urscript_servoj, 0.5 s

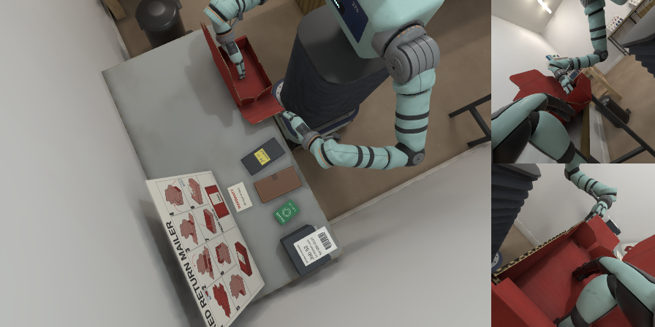R joints 39 21 -13 108 106 -123 -1, 450 -88 813, 1 3 -100, -1 100 3, 81, tips 13 -8 104, 18 85 105, 4 86 105. L joints 7 50 0 122 122 -74 -33, 383 199 835, 11 -44 -89, -23 86 -46, 80, tips 13 13 102, 17 -80 106, 4 -79 106. Torso joints 177. Base. Camera 660 413 1772, -8 -16 -98, -90 44 0
servoj([0.6774, 0.3720, -0.2258, 1.8827, 1.8515, -2.1477, -0.0177]) # right
rq_move(0) # right
set_thumb([0.013, -0.008, 0.104]) # right
set_index([0.018, 0.085, 0.105]) # right
set_middle([0.004, 0.086, 0.105]) # right
servoj([0.1240, 0.8738, 0.0073, 2.1372, 2.1311, -1.2938, -0.5774]) # left
rq_move(1) # left
set_thumb([0.013, 0.013, 0.102]) # left
set_index([0.017, -0.080, 0.106]) # left
set_middle([0.004, -0.079, 0.106]) # left
set_torso([0.177])
set_base([0.000, 0.000, 0.0000])

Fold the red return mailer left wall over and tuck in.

servoj([0.6754, 0.3662, -0.2411, 1.8662, 1.8297, -2.1546, -0.0197]) # right
rq_move(49) # right
set_thumb([0.015, -0.003, 0.104]) # right
set_middle([0.004, 0.086, 0.107]) # right
servoj([0.3394, 0.8847, -0.1154, 2.1093, 2.2073, -1.3365, -0.5204]) # left
rq_move(100) # left
set_thumb([0.013, -0.007, 0.105]) # left
set_index([0.017, -0.068, 0.106]) # left
set_middle([0.004, -0.068, 0.106]) # left
set_torso([0.176])
set_base([0.000, 0.000, -0.0002])
